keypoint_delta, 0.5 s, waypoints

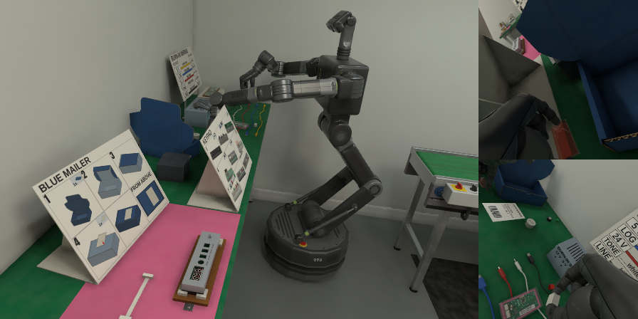R 82 526 1925, 0 100 0, -95 0 -31, 5, tips 15 32 124, 16 59 126, 6 45 63, -10 43 56, -22 42 51. L -83 672 1474, 0 100 0, 11 0 99, 33, tips 15 -14 124, 16 -80 125, 7 -43 69, -10 -40 61, -21 -40 55. Base. Camera 726, 4 44 90, 100 -8 0

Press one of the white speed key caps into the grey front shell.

R500500500496500499505500501t502517494i503483493m500499501r500499500l501500500 L522509526499500485502500515t501491499i501510499m500500496r500499497l500499498 B500500500
